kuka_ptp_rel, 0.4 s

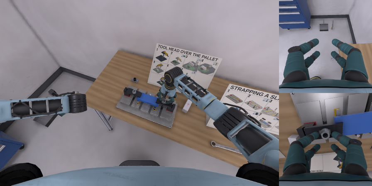R joints 38 20 -51 67 41 -83 -28, 514 -164 915, 0 0 -100, 49 87 0, 29, tips 18 -23 131, 19 23 131, -19 22 131, -19 -22 131. L joints 68 62 -109 118 24 -98 -133, 415 390 1029, 32 69 -65, 91 -42 0, 30, tips 18 23 131, 19 -23 131, -19 -23 131, -19 23 131. Torso joints 901. Base. Head 0 57. Camera 124 1 1587, 54 0 -84, 0 -100 0

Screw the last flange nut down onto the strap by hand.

R: PTP_REL {A1 3.80, A2 0.67, A3 -7.70, A4 -0.17, A5 5.08, A6 2.32, A7 -42.40}
R: GRIP(29.4)
L: GRIP(30.0)
